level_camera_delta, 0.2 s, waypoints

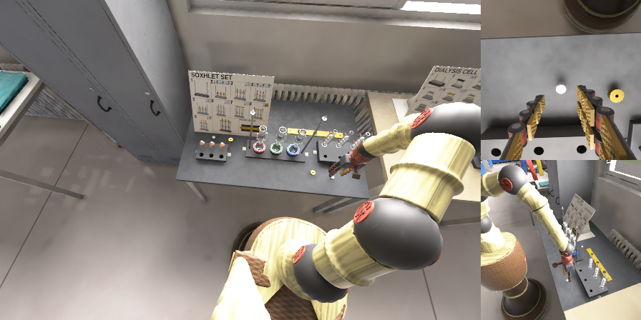R 523 942 354, 0 100 0, -100 0 10, 50. Base. Camera 1737, 0 91 42, 100 0 0

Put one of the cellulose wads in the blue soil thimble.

R499500501 B500500500
